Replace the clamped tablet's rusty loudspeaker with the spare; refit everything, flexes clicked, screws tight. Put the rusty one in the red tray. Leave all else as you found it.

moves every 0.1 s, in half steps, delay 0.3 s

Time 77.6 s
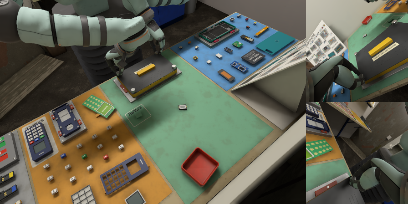C553 R458614369500600500413500550003t513529604i513550605m506537553e415545342 L495614395500600500423500564003t513472604i513450605m505462553e535582455

Lm500501502
R498496502
hold
hold
R498500502 L498498502
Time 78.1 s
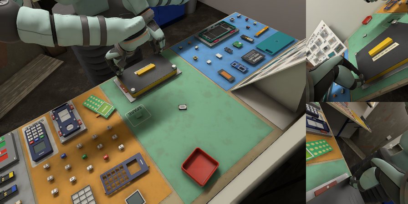C553 R458614369500600500413500550003t513529604i513550605m506537553e415545342 L495614395500600500423500564004t514473604i513450606m505462554e535582455

R498502502t502510497i501491497 L498500500t500496499i501505498
Rt501503499i501497499 Lt500499500i500502500
Rt500499500i500501500 L496498502t500501500i500499500
Ri500501500 Lt500501500i500499500
Rt500499500i500502500 Lt500502500i500498500
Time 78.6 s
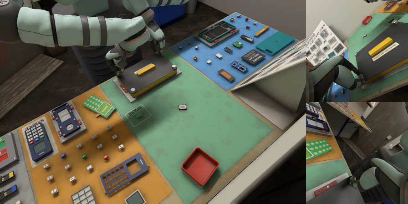C553 R458614369500600500413500550003t513528604i513550605m506537553e416545342 L495614395500600500423500564004t514473604i513450606m505463554e535582455

Rt500498500i500503500 Lt500503500i500498500
Rt500495500i500506500m500500501 Lt500506500i500493499m500500501
Rt500494500m500499504 Lt500504500i500494499m500500502
Rt500496500m500500505 Li500496500m500502504
Rm500500505 Lm500500505
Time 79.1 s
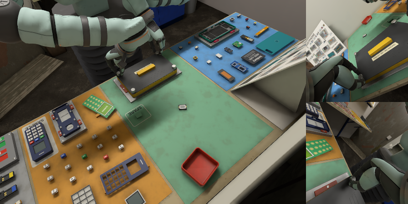C553 R458614369500600500413500550007t513525605i513554605m506537553e416545342 L494614395500600500423500564009t513476604i513447606m505463555e535582455

R498496500m499500505 L498494502m500500505
R496482498500504500500m499500504 L496482500500502500500m500500502
R492470496500514500500m500499503 L490472498500510500500m500500502
R486476493500538500500m500500502 L478478497500536500500
R479486487500564500500 L468486495500560500500
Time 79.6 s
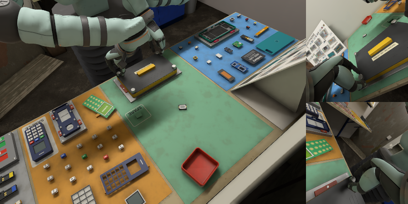C553 R458614369499600500414500550014t513521605i513558605m505537560e415544342 L494614395500600500423500564014t513479604i513442606m506464560e535582455

R475492483500576500500 L462492493500572500500e532460511
R473494481500578500500 L462496491500574500500m500500501
R473496481500578498500e415492481 L460496492500576500500
R473496483500578498500 L460496492500576502500
R473494483500578500500 L462496491500574502500
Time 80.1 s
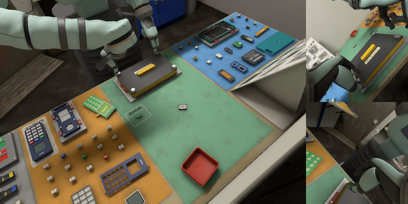C553 R453609366499600500449500586014t513521605i513558605m505537562e399542336 L487610393501600500460500592014t513479604i513442606m506464562e541574456

R475494483500578500500 L462496493500574502500
R473496483500578500500 L460496494500574502500
R473496483500578500500 L462496491500574502500
R475494483500578498500e422476513 L464496491500574502500
R475494483500578498500e431472517 L464496493500570502500
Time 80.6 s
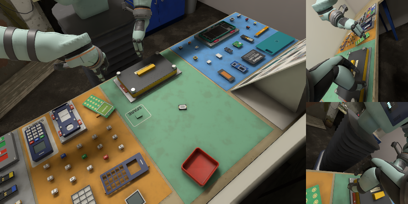C553 R446609361499600499522501598014t513521605i513558605m505537562e374539335 L477610391501600500530499595014t513479604i513442606m506464562e545566455

R475494483500576498500e437472518 L472496495500554502500
R477494485500572498500e449472518 L480498497500536502500
R484494489500558500500 L490498498500518500500
R488496494500540500500 L498496502500506500500
R494496500500520500500
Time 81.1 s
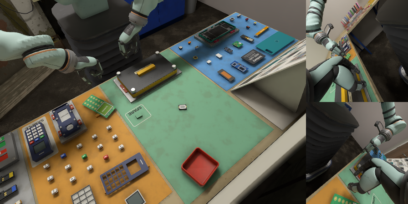C553 R440608356499600499578501563014t513521605i513558605m505537562e358533339 L468609389500600500577500564014t513479604i513442606m506464562e545559447

R500496502500506500500
hold
R500498502
hold
hold
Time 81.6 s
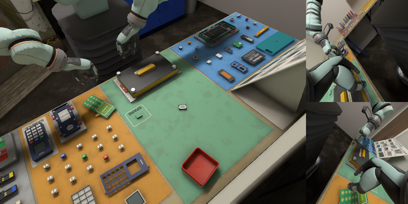C553 R437608354500600500594500534014t513521605i513558605m505537562e352529341 L467609389500600500582500558014t513479604i513442606m506464562e544558445

hold
R502496504 L500498504
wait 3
B504501500
B516502500
B530504500
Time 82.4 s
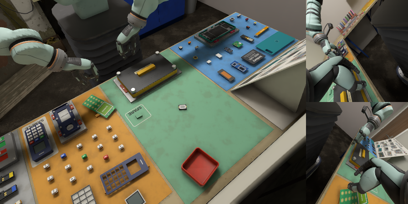C553 R437608354500600500594501535014t513521605i513558605m505537562e352529341 L467610389500600500582500558014t513479604i513442606m506464562e544558445

B541506500
B544507499
B540506499
B528505500
B512502500
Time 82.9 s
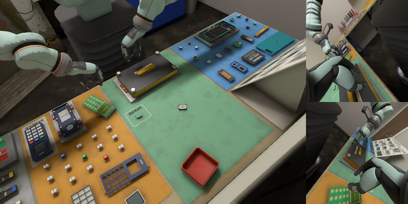C553 R447608344500600500594500534014t513521605i513558605m505537562e364530329 L477610379500600500582500558014t513479604i513442606m506464562e556558433

hold
hold
hold
L508502494
hold
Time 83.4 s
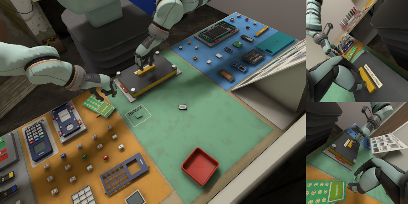C553 R454607337500600499594500534014t513521605i513558605m505537562e368529324 L483609372500600500582500557014t513479604i513442606m506464562e561558428

hold
hold
hold
hold
Lt499500500
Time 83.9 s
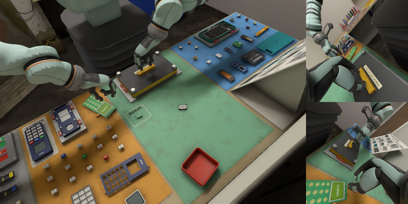C553 R454608336499600500594501534014t513521605i513558605m505537562e369529324 L484610371500600500582500557014t513479604i513442606m506464562e561558428

Lt499506501i499492500m499499504
Lt499523501i500475498m498490520
Lt499538494i502459490m497460534
Lt499541488i502458484m497434525
Lt501532483i505472486m500435507
